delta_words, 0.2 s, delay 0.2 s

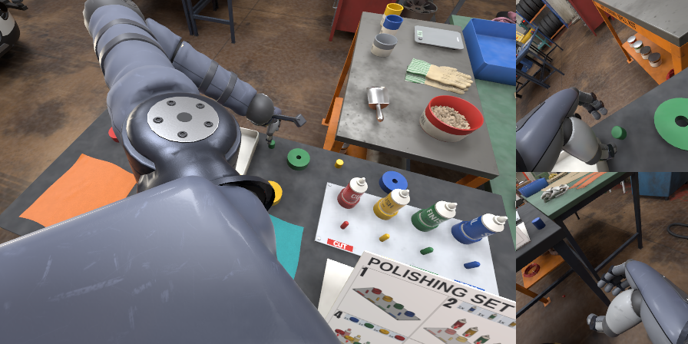R 489 716 -395, -34 61 72, 94 17 29, 46, tips 15 16 124, 21 77 125, 4 77 125, -12 78 122, -27 80 109. L 48 579 514, 0 100 0, -30 0 -95, 47, tips 14 -16 125, 24 -77 125, 7 -78 125, -10 -41 66, -22 -39 59. Base. Head 65 58. Camera 1497, 0 85 53, 100 0 0

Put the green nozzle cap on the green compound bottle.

R right 0 tipaway 0t500500500i500501500m500500500r500500500l500500500 L down 3 close 6t501495500i500504500m500504500r500500500l500500500 B500500500
